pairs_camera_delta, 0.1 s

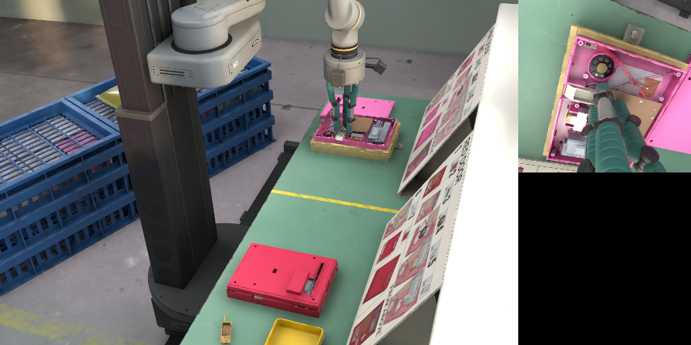R 219 -122 1641, 7 82 57, -64 -40 66, 21. Base. Camera 1650, -7 -82 -57

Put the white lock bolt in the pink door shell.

position x=+0 y=+0 z=+0 grip=+10 | base forward=+0 left=+0 turn_left=+0.0
